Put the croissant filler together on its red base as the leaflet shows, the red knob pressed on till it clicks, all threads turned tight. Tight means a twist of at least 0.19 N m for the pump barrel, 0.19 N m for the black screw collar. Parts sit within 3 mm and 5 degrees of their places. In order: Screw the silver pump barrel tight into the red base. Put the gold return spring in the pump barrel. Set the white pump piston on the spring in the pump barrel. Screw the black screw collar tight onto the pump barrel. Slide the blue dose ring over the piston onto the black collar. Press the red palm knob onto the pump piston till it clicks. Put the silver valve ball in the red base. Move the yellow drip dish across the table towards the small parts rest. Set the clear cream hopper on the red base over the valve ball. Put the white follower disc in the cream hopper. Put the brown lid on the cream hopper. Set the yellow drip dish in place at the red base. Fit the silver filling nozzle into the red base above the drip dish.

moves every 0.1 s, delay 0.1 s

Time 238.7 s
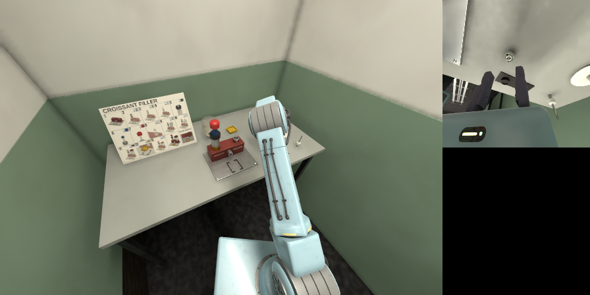C545 R559646412500600500533500594040e533562342 E505545

hold
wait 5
R500503500
R499507500
R498515499
R498521499501500500500
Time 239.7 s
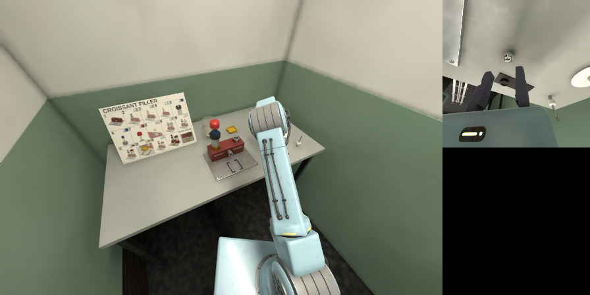C545 R560647413500600500533500594040e533563343 E505545

R499521500
R499518500
R500512500
R500506500500500500488
R500502499
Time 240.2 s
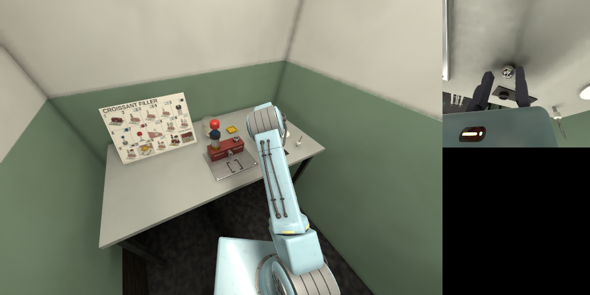C545 R559658412500600500533500594040e533567345 E505545

R499501497
hold
hold
hold
R500500500500500500490
